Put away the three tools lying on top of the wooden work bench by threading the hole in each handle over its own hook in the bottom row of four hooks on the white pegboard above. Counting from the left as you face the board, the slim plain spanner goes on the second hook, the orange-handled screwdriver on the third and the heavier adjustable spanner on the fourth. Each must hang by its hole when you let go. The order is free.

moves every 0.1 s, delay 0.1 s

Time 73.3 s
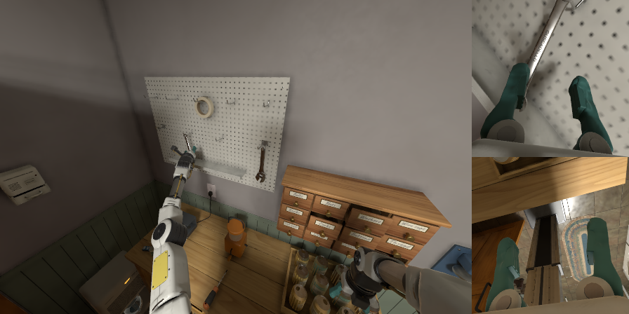C527 R588656309500600500590500456072e562554253 L434596464492499600588452506048e446615337

hold
L501499495
L502499489
L502499481
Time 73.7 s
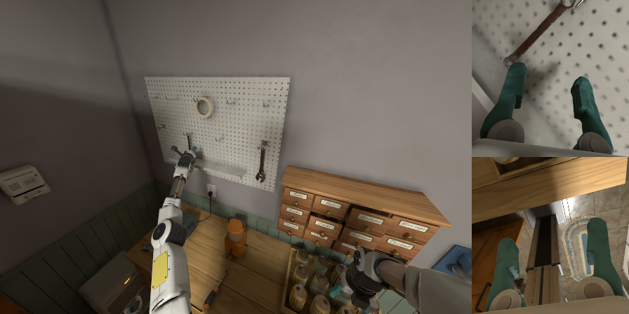C527 R588656309500600500590500456072e562554253 L434596464492499600588452506048e445616336

R500499498 L502499471
L503499465
L503498462
L504498468
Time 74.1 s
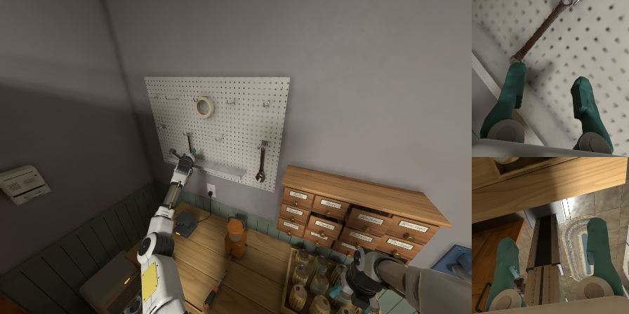C527 R588656309500600500590500456072e562554253 L435596454492499600588452507048e434626330

L503499476
L503499486
L502499493
hold
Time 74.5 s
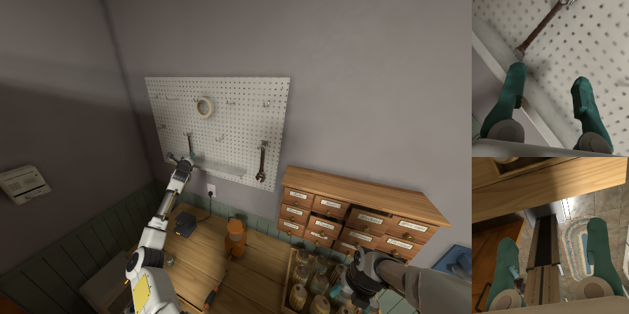C527 R588656309500600500590500456072e562554254 L436596445492499600588452506048e428632324

hold
hold
hold
hold
hold
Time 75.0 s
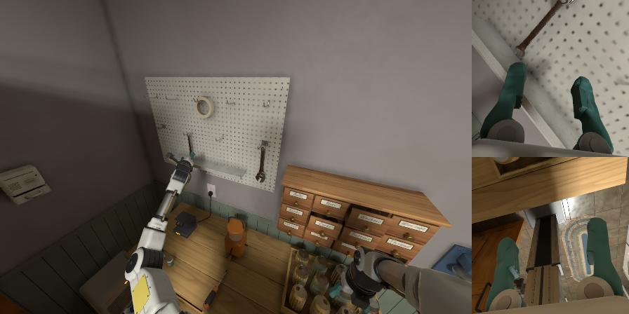C527 R588656309500600500590500456072e562554253 L436596444492499600588452506048e428632324

L500499499
hold
hold
L501498498
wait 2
L504501496499502502500
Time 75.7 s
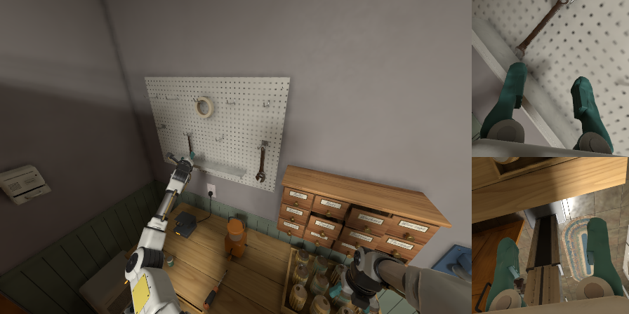C527 R588656309500600500590500456072e562554253 L436596445492499600588452506048e428632324

L507505494498504504500
L511510490496507508500
L515515488494510511500
L519520484493513514500
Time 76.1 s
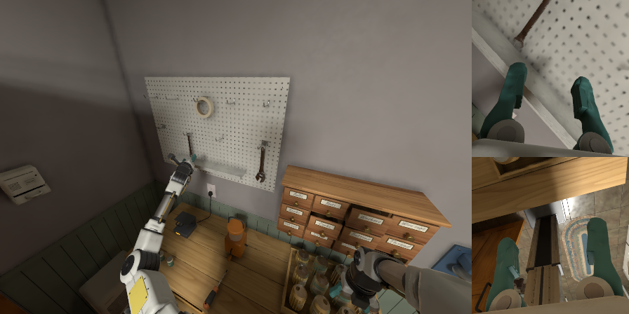C527 R588656309500600500590500456072e562554253 L440601442501504600592462501048e424632320

L524524481492515517500
L526526479492517519500
L527528478492519520500
L527528477493520520500
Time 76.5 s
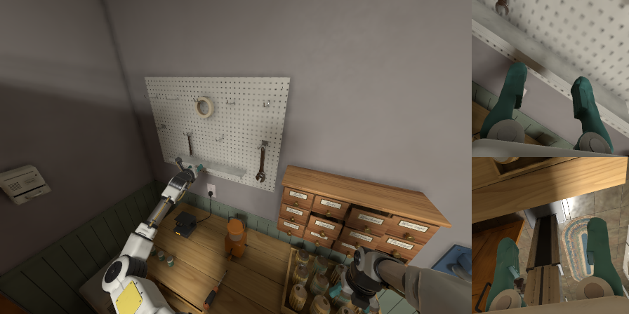C527 R588656309500600500590500456072e562554254 L449612435521517596597485482048e417628313

L527528476494521520503
L526529476495521520503
L524529477496520521503
L524530476497521521503
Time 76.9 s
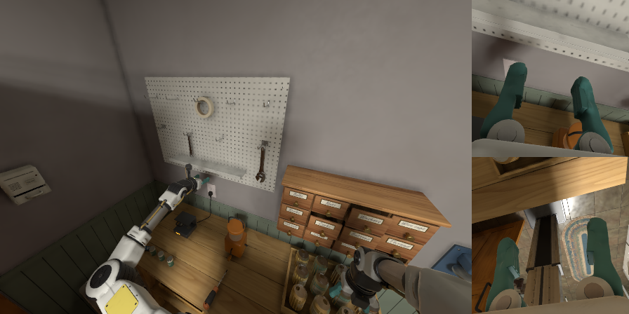C527 R588656309500600500590500456072e562554254 L459624426539532586589510456048e414625309

L523530476497521520500
L521531476497522520500
L519532476497522520500
L518532476498522519500
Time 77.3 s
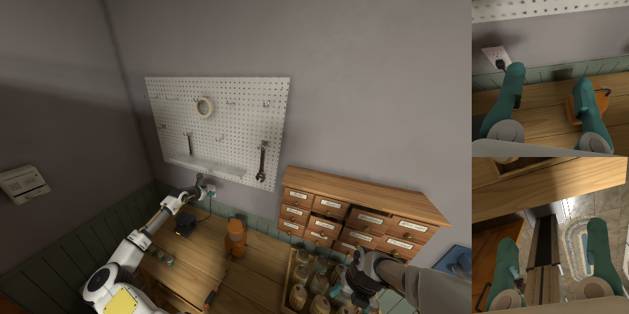C527 R588656309500600500590500456072e562554254 L467635418550546573570529434051e413627307

L516532475498522519500
L515532474498523519500
L514531474498523518500
L512531474498523517500
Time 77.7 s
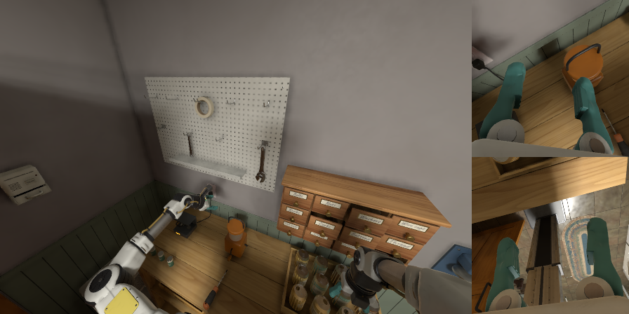C527 R588656309500600500590500456072e562554254 L474651407556563553532542415051e414629308

L511531474498523516500
L509531473498524516500
L508531472497524515500
L507531472497525514500
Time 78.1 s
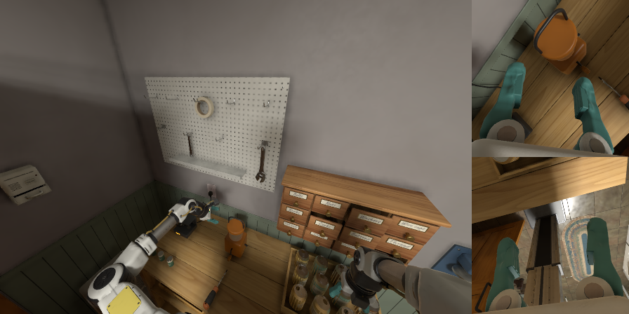C527 R588656309500600500590500456072e562554254 L477662398555575535498544410051e414630308

L507530471497525513503
L506531470497526512500
L504531470496526512500
L503532470495526511500e506506507
